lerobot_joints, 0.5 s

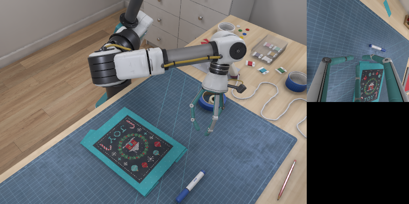R joints -14 135 53 92 -82 106 -29, 626 -361 83, 9 -47 -88, -51 -78 37, 32, tips 0 -22 199, 20 11 200, -19 11 200. Torso joints 87. Base. Camera 706 -902 806, -30 59 -75, 89 46 0
{"j1.pos": -13.6, "j2.pos": 134.6, "j3.pos": 53.4, "j4.pos": 92.0, "j5.pos": -82.4, "j6.pos": 105.7, "j7.pos": -29.3, "grip.pos": 18, "thumb_x.pos": 0.0, "thumb_y.pos": -22.4, "thumb_z.pos": 199.4, "index_x.pos": 19.5, "index_y.pos": 11.5, "index_z.pos": 199.7, "middle_x.pos": -19.2, "middle_y.pos": 10.6, "middle_z.pos": 199.9, "t1.pos": 86.9, "forward.pos": 0.0, "left.pos": 0.0, "turn_left.pos": 0.0}

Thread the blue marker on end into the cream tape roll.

{"j1.pos": -14.5, "j2.pos": 138.3, "j3.pos": 45.4, "j4.pos": 83.3, "j5.pos": -89.8, "j6.pos": 109.1, "j7.pos": -16.7, "grip.pos": 18, "thumb_x.pos": 0.0, "thumb_y.pos": -22.4, "thumb_z.pos": 199.4, "index_x.pos": 18.9, "index_y.pos": 11.3, "index_z.pos": 199.6, "middle_x.pos": -19.3, "middle_y.pos": 10.7, "middle_z.pos": 199.8, "t1.pos": 86.4, "forward.pos": 0.1, "left.pos": 0.0, "turn_left.pos": 0.0}
